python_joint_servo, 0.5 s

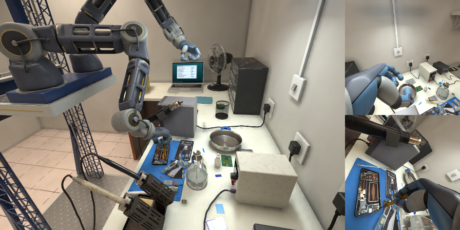R joints -29 89 -44 113 -43 -86 28, 639 -105 99, 10 9 -99, 64 76 13, 0, tips 15 36 103, 20 46 105, 3 48 105, -9 32 49. L joints 29 39 10 112 -90 -43 96, 723 154 388, 0 -71 -71, -100 0 0, 14, tips 14 -21 91, 14 -58 92, 5 -36 62, -9 -34 55. Torso joints 722. Camera 813 -630 516, -21 87 -45, 98 20 -6
right.servo_j([-0.512, 1.546, -0.776, 1.966, -0.744, -1.493, 0.487])
right.gripper.move(0.000)
right.move_thumb(0.015, 0.036, 0.103)
right.move_index(0.020, 0.046, 0.105)
right.move_middle(0.003, 0.048, 0.105)
right.move_ring(-0.009, 0.032, 0.049)
left.servo_j([0.502, 0.677, 0.169, 1.949, -1.579, -0.748, 1.668])
left.gripper.move(0.014)
left.move_thumb(0.014, -0.021, 0.091)
left.move_index(0.014, -0.058, 0.092)
left.move_middle(0.005, -0.036, 0.062)
left.move_ring(-0.009, -0.034, 0.055)
torso.move(0.722)

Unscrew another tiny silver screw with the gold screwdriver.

right.servo_j([-0.431, 1.662, -0.955, 1.476, -1.411, -1.721, 0.117])
right.move_thumb(0.013, 0.047, 0.098)
right.move_index(0.018, 0.038, 0.102)
right.move_middle(0.004, 0.038, 0.100)
left.servo_j([0.502, 0.677, 0.169, 1.949, -1.580, -0.749, 1.670])
left.move_index(0.015, -0.058, 0.092)
left.move_ring(-0.009, -0.034, 0.054)
